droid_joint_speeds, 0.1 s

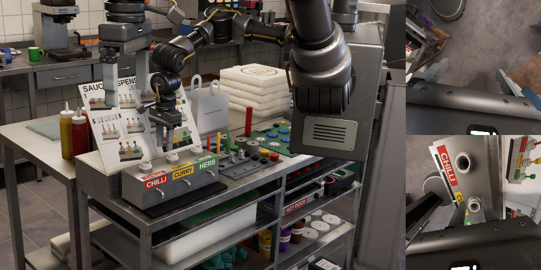R joints 98 11 -115 86 -67 9 -76, 558 -114 173, 1 0 -100, 87 -49 1, 36. L joints -6 142 9 103 -74 50 117, 387 502 522, 0 0 -100, 0 100 0, 110. Torso joints 924. Base. Camera 23 1252 746, 27 -90 -34, -95 -30 3

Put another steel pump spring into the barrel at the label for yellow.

[0.10, 0.74, -0.10, 0.86, 0.04, -0.29, 0.04, 0.67, 0.00, 0.01, -0.01, -0.03, -0.01, 0.02, -0.03, 0.00, -0.007, 0.000, 0.000, 0.00]
